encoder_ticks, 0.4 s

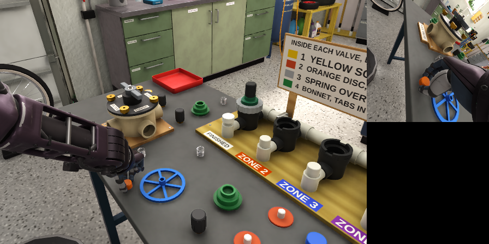R joints -37 65 -8 88 121 -23 -83, 259 -396 13, 0 0 -100, 81 58 0, 21, tips 14 21 104, 21 55 105, 5 55 105, -9 36 47, -18 35 43. Torso joints 819. Base. Camera -16 -810 471, 65 54 -53, 62 -78 -5
1627,2783,1963,3046,3423,1781,1098,21,14,21,104,21,55,105,5,55,105,-9,36,47,-18,35,43,819,0,0,2048

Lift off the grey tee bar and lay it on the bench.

1453,2889,2075,3173,3454,1878,1194,45,13,10,104,21,68,105,5,68,105,-8,33,51,-18,33,47,819,0,0,2048
